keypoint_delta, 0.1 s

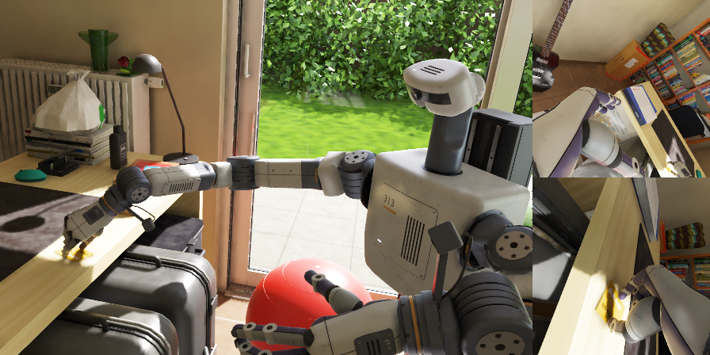R -434 627 1086, -49 82 31, -54 -1 -84, 19, tips 15 24 125, 14 72 126, 7 44 64, -10 41 58, -21 40 52. L 38 336 481, -66 18 73, 69 -25 68, 96, tips 15 12 123, 21 -106 124, 4 -106 125, -13 -107 122, -28 -104 102. Base. Camera 643, 2 35 94, 100 -7 0

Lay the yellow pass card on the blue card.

R501480501492500487507500511t501511498i502487497m500500499r500501498l500500500 L501500500 B500500500
